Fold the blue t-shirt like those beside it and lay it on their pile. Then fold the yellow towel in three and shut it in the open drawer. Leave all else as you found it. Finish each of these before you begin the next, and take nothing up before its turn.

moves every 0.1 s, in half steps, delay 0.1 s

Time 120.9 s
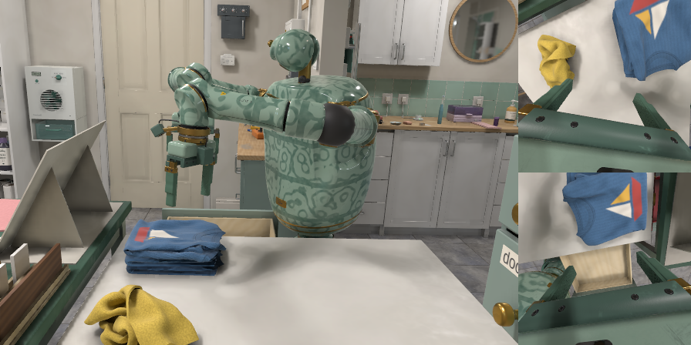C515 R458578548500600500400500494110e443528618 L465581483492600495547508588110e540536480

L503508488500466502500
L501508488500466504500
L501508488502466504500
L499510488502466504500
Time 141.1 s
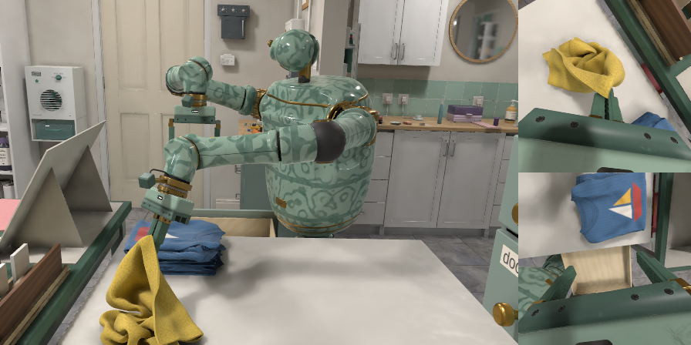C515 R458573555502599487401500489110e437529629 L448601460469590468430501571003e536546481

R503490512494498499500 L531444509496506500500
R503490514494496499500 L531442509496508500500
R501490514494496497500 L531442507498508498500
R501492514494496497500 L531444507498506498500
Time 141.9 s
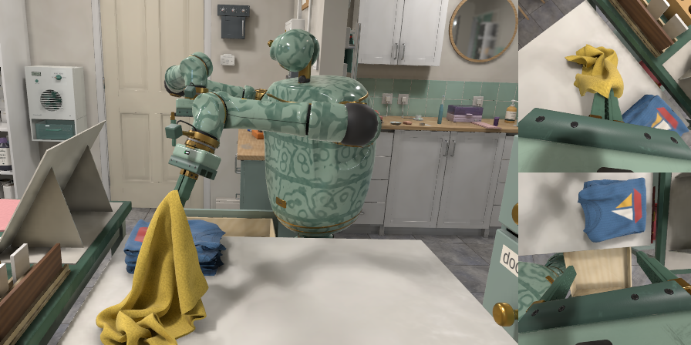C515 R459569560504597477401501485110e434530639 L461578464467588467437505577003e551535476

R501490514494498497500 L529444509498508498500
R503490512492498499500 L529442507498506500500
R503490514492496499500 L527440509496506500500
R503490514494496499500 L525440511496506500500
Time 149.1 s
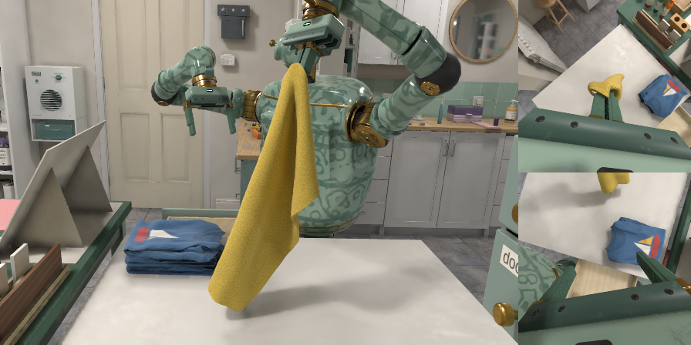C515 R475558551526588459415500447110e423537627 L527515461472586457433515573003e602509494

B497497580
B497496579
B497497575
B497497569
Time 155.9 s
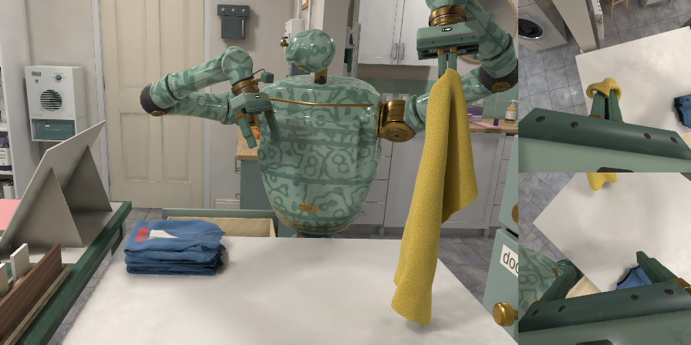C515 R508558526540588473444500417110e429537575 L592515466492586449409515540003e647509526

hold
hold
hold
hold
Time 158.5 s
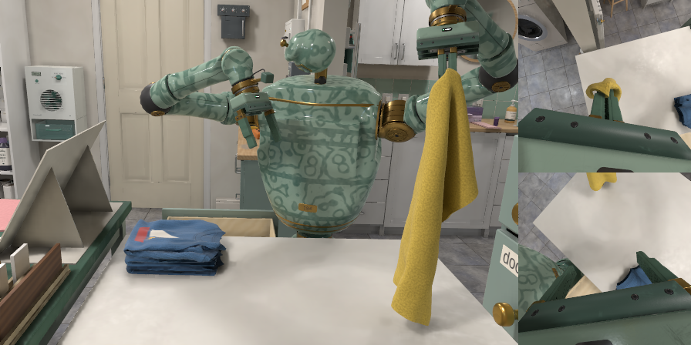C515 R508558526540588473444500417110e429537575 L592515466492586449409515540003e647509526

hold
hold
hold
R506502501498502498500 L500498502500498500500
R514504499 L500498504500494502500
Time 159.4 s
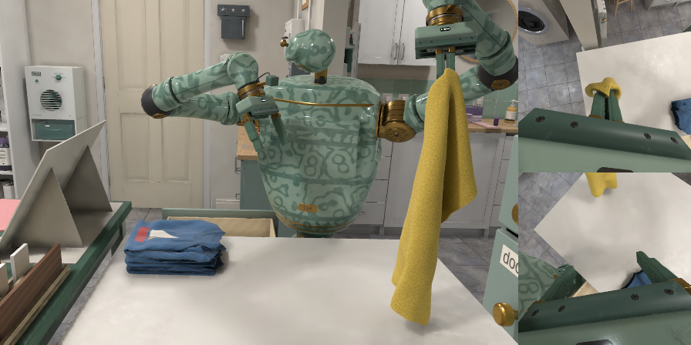C515 R513561526542585469441500419110e430539573 L591515467494586449406513532003e646507526

R545516495491506491500 L495496512501480506500
R545516495491508491500 L497496512502482504500
R545516495491508491500 L497496512504480504500
R543516494491508489500 L497496512503480506500
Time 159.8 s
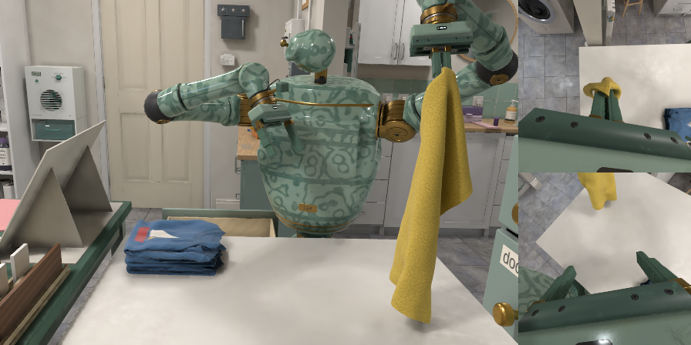C515 R522564524545581461436499423110e433542569 L590515469498586450402509519003e645504527

R543514494491508489500 L497496512501480506500
R543514494491508491500 L495498512502480504500
R543516494491506491500 L495496512502480504500
R543516494491506489500 L497498512504480504500
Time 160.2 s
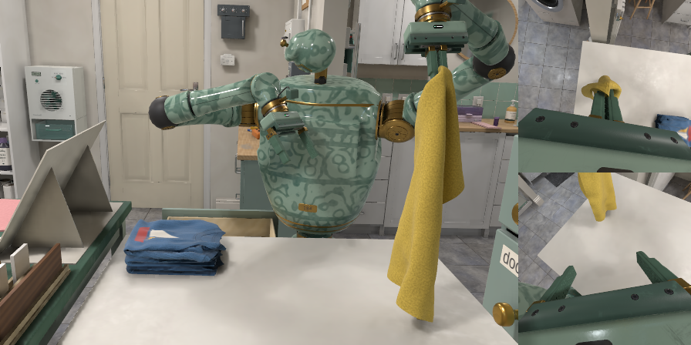C515 R531567523548575454432498427110e437545564 L589515471502587451400505504003e644501529

R543514496491508489500 L497496514503482506500
R543514496491508491500 L497496512501482506500
R545514495491508491500 L497496512502480504500
R543516494491508491500 L497498512502480504500
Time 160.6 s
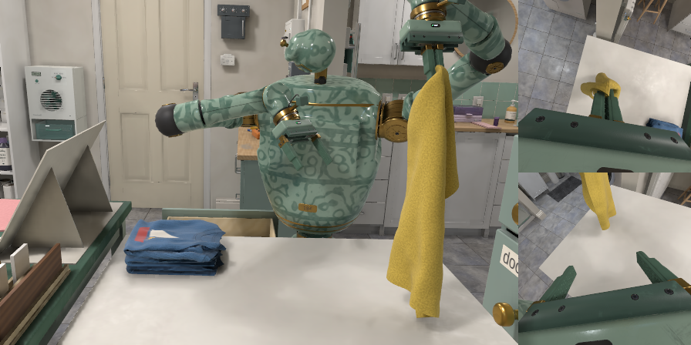C515 R540571521550569447428499431110e443550559 L589514473505588453400500490003e642498531

R541514494491508491500e537534476 L495498512504480504500
R543514494491506491500e536536478 L497496514503480506500
R539512496491506491500 L497496512502482504500
R532510497493506493500 L497496510500484504500e494496501
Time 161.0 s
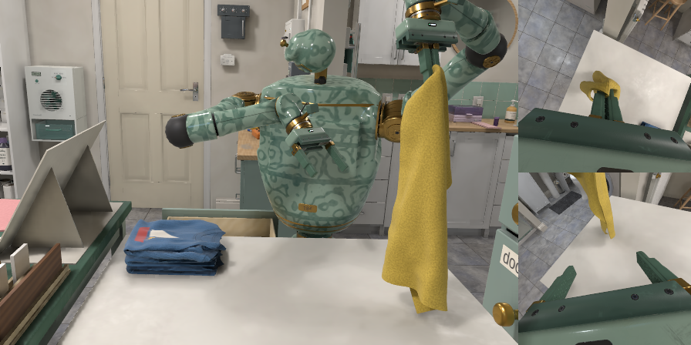C515 R549574520551562440424499435110e451556553 L588514476508590456403497476003e640495533

R524508498495504493500 L497498508502488502500e494502495
R516506498496504496500 L497498506502492502500e496502496
R508504499
hold
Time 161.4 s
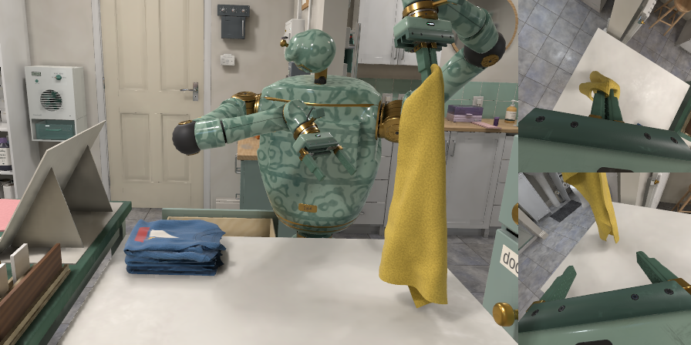C515 R554576519551558437422500438110e456560551 L587514477510590458405496469003e638494533

hold
hold
hold
R502498502
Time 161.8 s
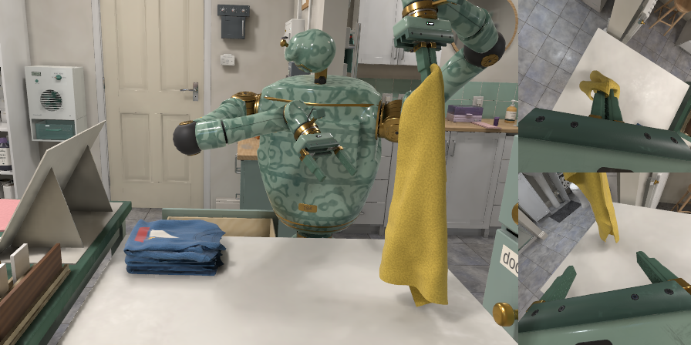C515 R554576519551558437422500438110e456560551 L587514477510590458405496469003e638494533

hold
hold
hold
hold
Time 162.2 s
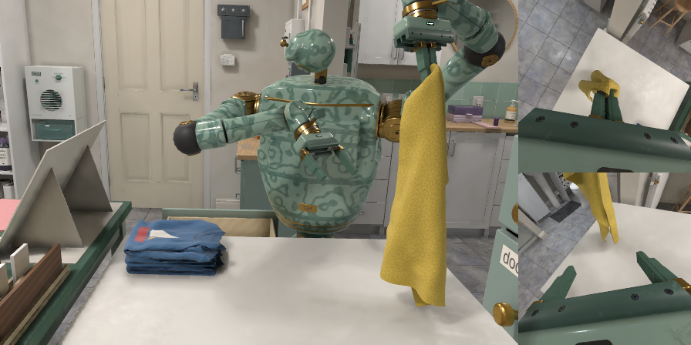C515 R554576519551558437422500438110e456560551 L587514477510590458405496469003e638494533

hold
hold
hold
hold
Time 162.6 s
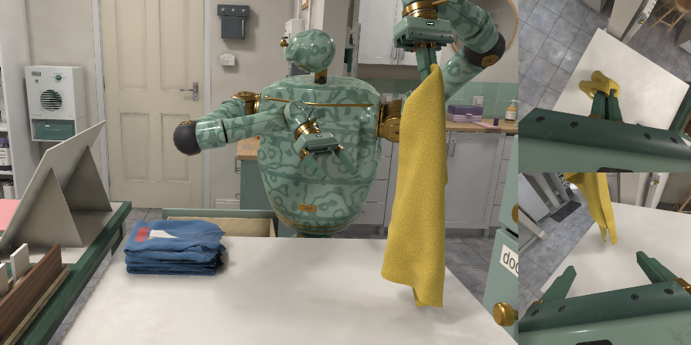C515 R554576519551558437422500437110e456560551 L587514477510590458405496469003e638494533

hold
hold
hold
hold
hold
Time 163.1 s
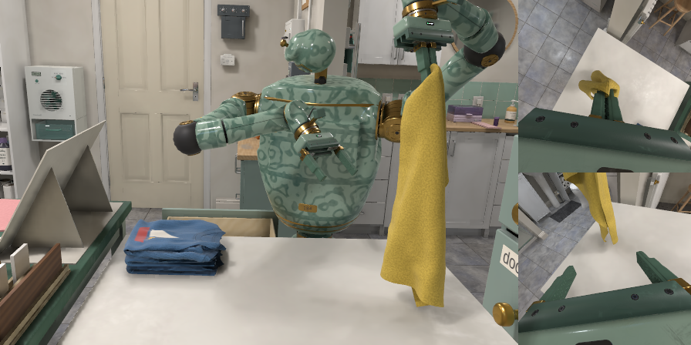C515 R554576519551558437422500437110e456560551 L587514477510590458405496469003e638494533

hold
hold
hold
hold
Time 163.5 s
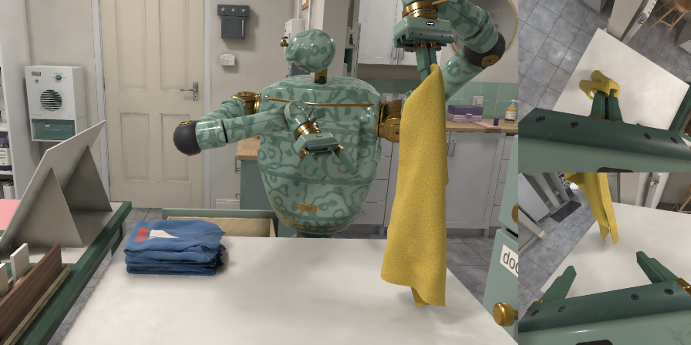C515 R554576519551558437422500437110e456560551 L587514477510590458405496469003e638494533

hold
hold
hold
hold
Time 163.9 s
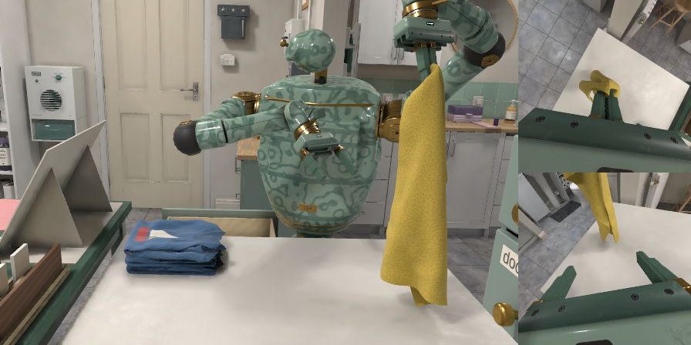C515 R554576519551558437422500437110e456560551 L587514477510590458405496469003e638494533

hold
hold
hold
hold
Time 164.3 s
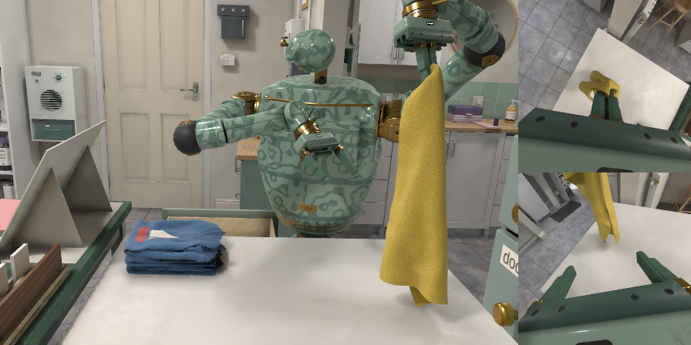C515 R554576519551558437422500437110e456560551 L587514477510590458405496469003e638494533

hold
hold
hold
hold
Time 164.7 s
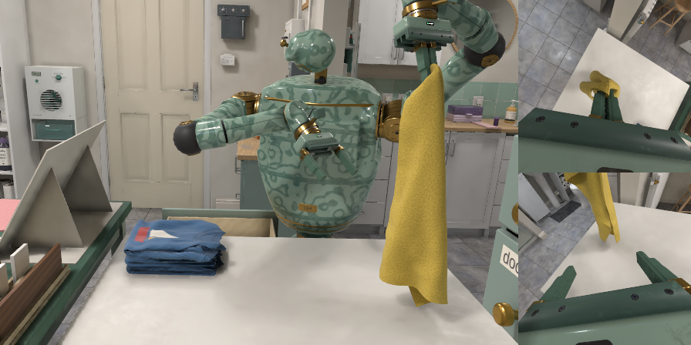C515 R554576519551558437422500437110e456560551 L587514477510590458405496469003e638494533

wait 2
R505494494498498498497
R507486487496496498489
R514476479496492496500
R519468472495490493490
R524462466495488493500
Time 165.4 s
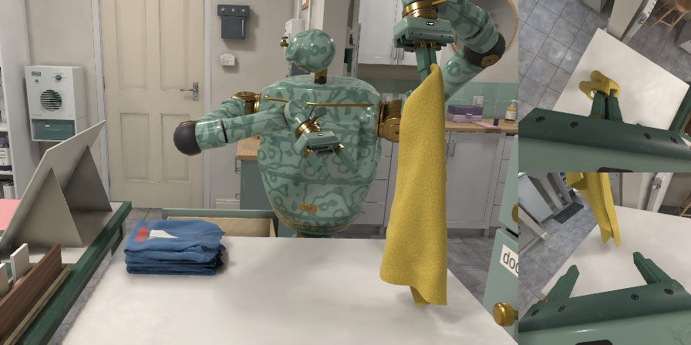C515 R556574516554556437424500435099e457560551 L587514477510590458405496469003e638494533

R526458462493488493489
R528454461493486491500
R528454461493486491490
R528454461491486491500
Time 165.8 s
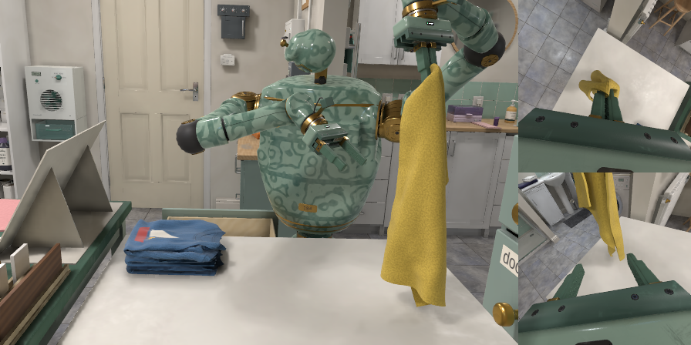C515 R561565508562551440430501429078e459559549 L587514477510590458405496469003e638494533

R528454461491486491490
R528454461491486491500
R526454460493488491492
R526458464493488491500
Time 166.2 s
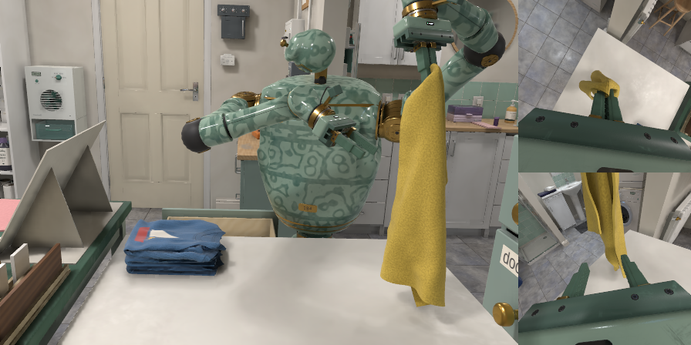C515 R567556500571543444438501422058e463557547 L587514477510590458405496469003e638494533

R521464470493490493496
R516472478494492495500
R512480485496494496500
R507488493
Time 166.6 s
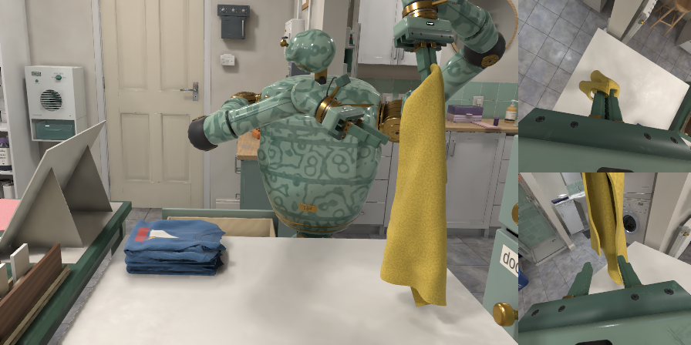C515 R572548492577537448444500417046e468555545 L587514477510590458405496469003e638494533

hold
hold
hold
R500502502
R504504502500498500497
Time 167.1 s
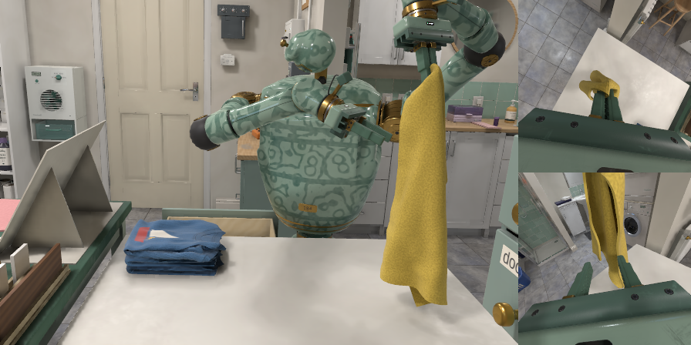C515 R572547492578536448445500417046e468555545 L587514477510590458405496469003e638494533

R506508503500494500497
R510510501500494500500
R512512501500494500500
R514512503500492500500
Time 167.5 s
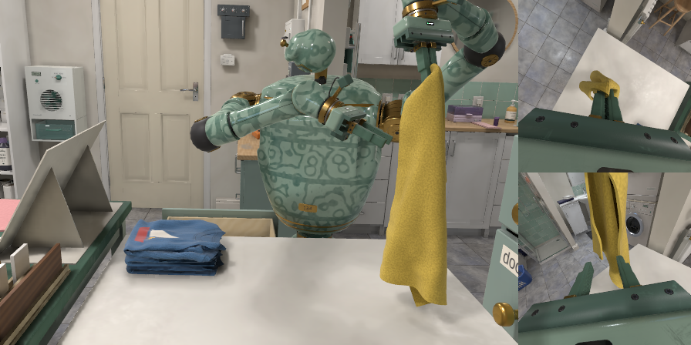C515 R573549492579536450447500415043e469556545 L587514477510590458405496469003e638494533

R512512503500492502500
R510510503500494502497
R508506503500496500500
R504504502500496500500
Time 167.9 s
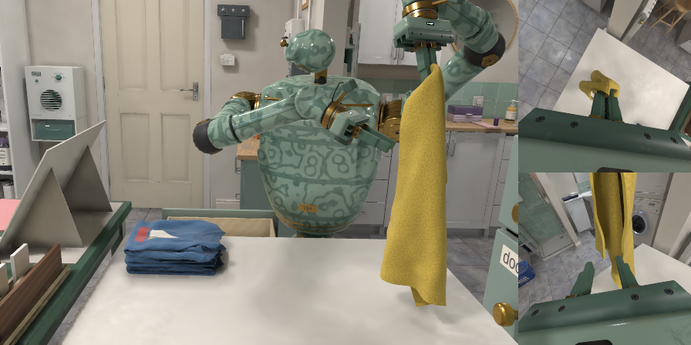C515 R576551492581536454451500413040e471557545 L587514477510590458405496469003e638494533

R502502500
hold
hold
hold
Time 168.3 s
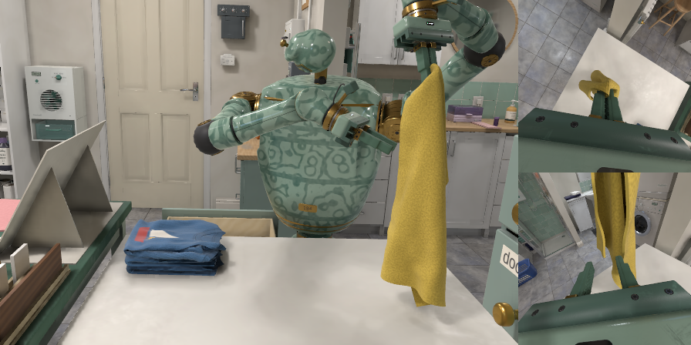C515 R576552492582536456453500412040e471558544 L587514477510590458405496469003e638494533

R504500500
R508500499500500500497
R513502495
R517502492
R523504490
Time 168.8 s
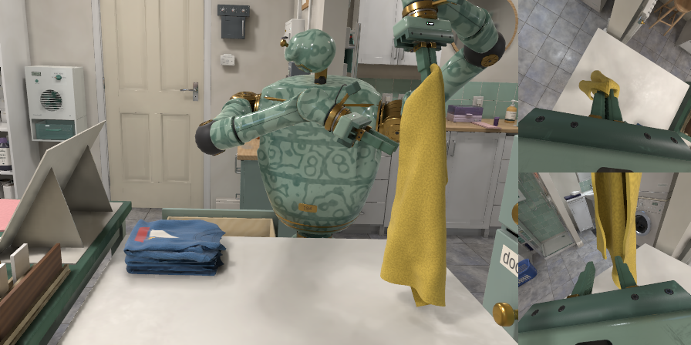C515 R578553491582537456453500412037e472558544 L587514477510590458405496469003e638494533

R525506489
R525506489
R525504489500500498496
R525504489
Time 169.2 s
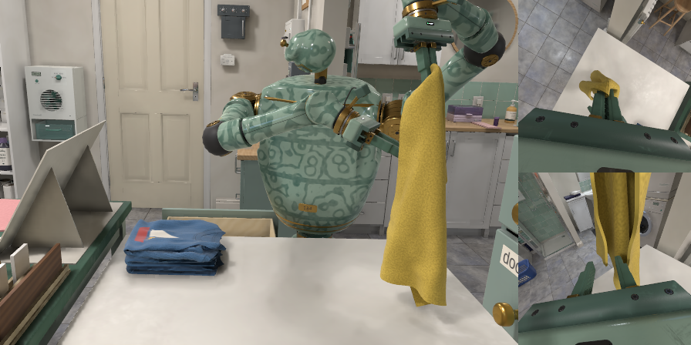C515 R583554489582537456453500412037e478558543 L587514477510590458405496469003e638494533

R525506489
R523504490
R519504492
R513502493
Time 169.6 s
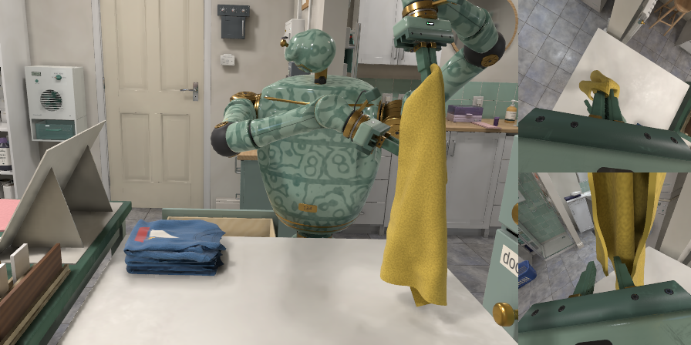C515 R588555486582536456453500412033e483558542 L587514477510590458405496469003e638494533

R510502497
R506500499
hold
hold
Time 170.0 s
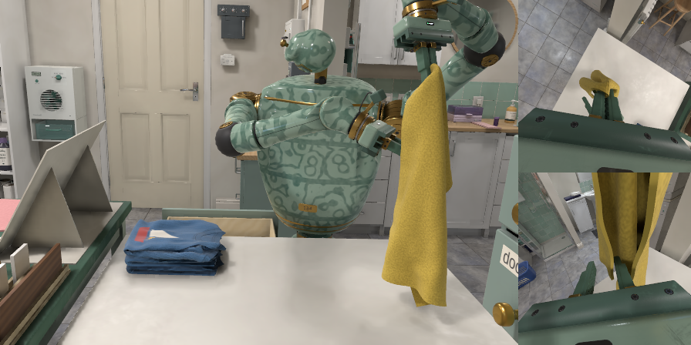C515 R590556485582536456453500412033e486558542 L587514477510590458405496469003e638494533

hold
hold
hold
hold
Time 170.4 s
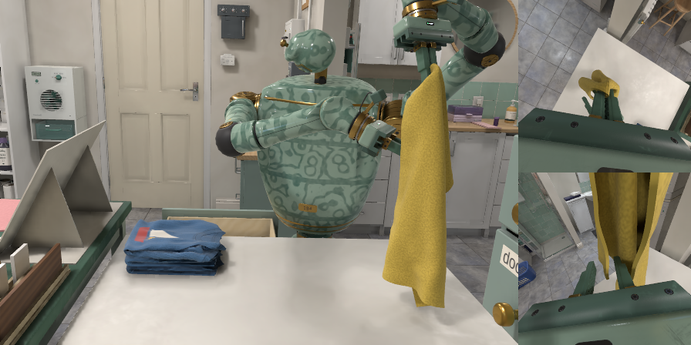C515 R590556485582536456453500412033e486558542 L587514477510590458405496469003e638494533

hold
hold
hold
hold
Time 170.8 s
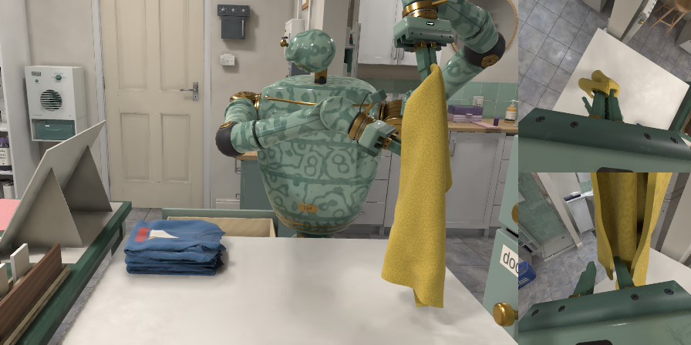C515 R590556485582536456453500412033e486558542 L587514477510590458405496469003e638494533

hold
hold
hold
hold
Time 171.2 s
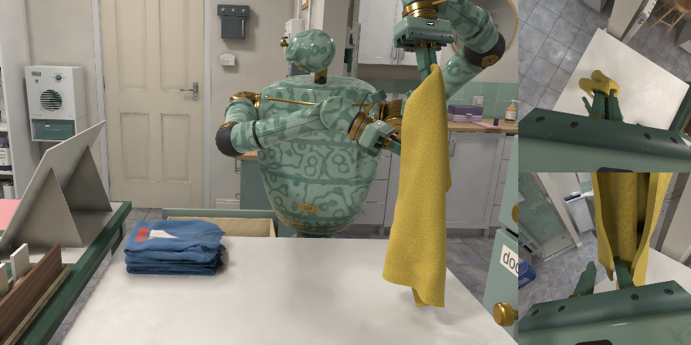C515 R590556485582536456453500412033e486558542 L587514477510590458405496469003e638494533

hold
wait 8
R500498502500500500467
hold
hold
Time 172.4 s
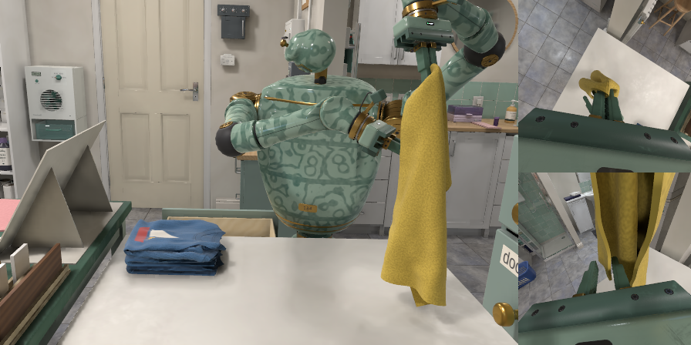C515 R590556485582536456453500412009e486558542 L587514477510590458405496469003e638494533

hold
R500500500
hold
hold
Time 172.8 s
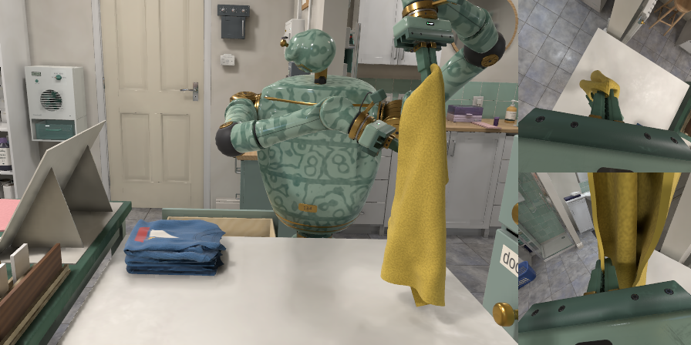C515 R590556485582536456453500412003e486558542 L587514477510590458405496469003e638494533

hold
R500498502
hold
hold
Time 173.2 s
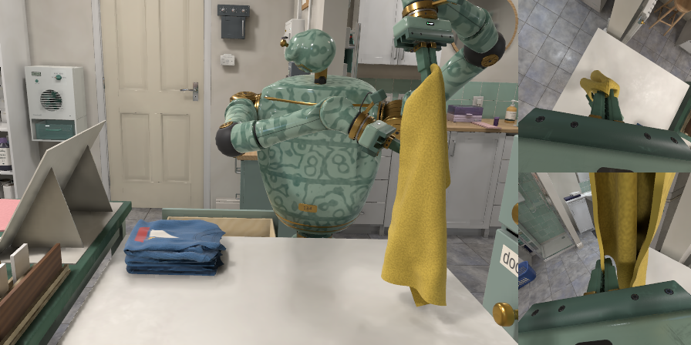C515 R590556485582536456453500412003e486558542 L587514477510590458405496469003e638494533

R502498502
hold
hold
hold
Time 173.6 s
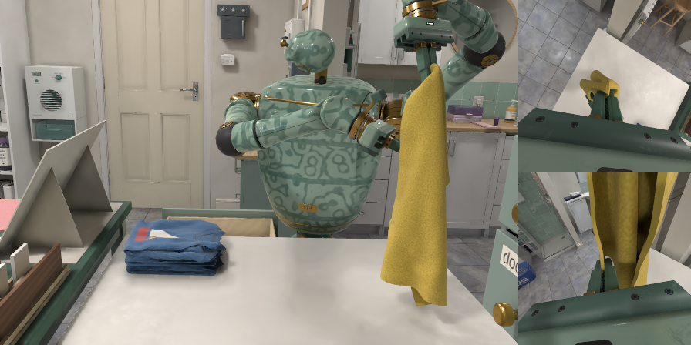C515 R591556485582536456453500412003e486558542 L587514477510590458405496469003e638494533

hold
hold
hold
hold
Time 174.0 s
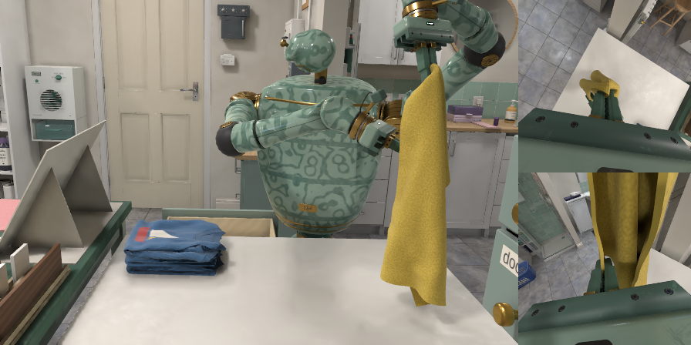C515 R591556485582536456453500412003e486558542 L587514477510590458405496469003e638494533

hold
hold
hold
hold
hold
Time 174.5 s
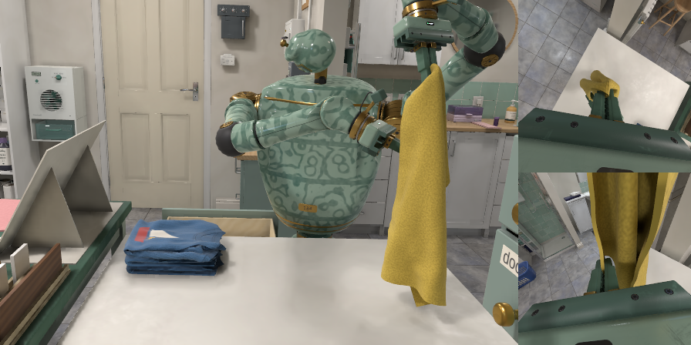C515 R591556485582536456453500412003e486558542 L587514477510590458405496469003e638494533

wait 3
R492500501500500502500 L498500502500504498500
R486500503500500504500 L496500502500508496500
R476500504501500508500 L492500501501512494500
R467500505501502510500 L488500501501516492500
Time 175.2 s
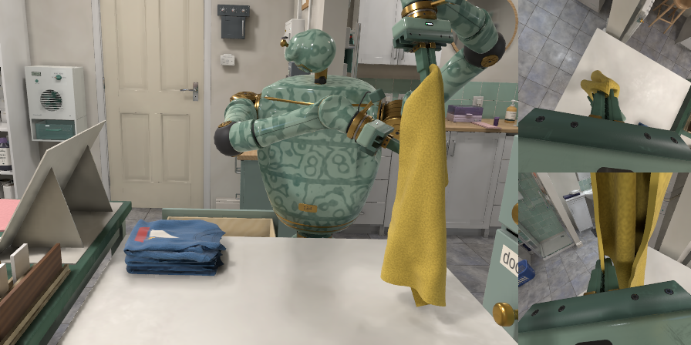C515 R589556485582538456453499412003e485558542 L587514477510590458404498472003e638495532

R459500506501502512500 L486500501501520490500
R455500507501500512500 L484500500501522490500
R453500507501500514500 L484500502501524490500
R455500507501502514500 L484500500501524488500
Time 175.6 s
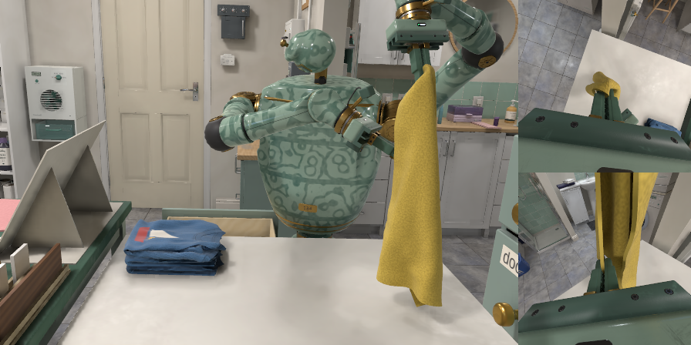C515 R579556486577545456452495412003e477554543 L583514477510590457401506489003e636495530

R455500507501502514500 L484500500501524488500
R453498505501500514500 L484500500501524488500
R453496505500500516500 L484498500501524488500
R455494505500502516500 L486498501501524488500
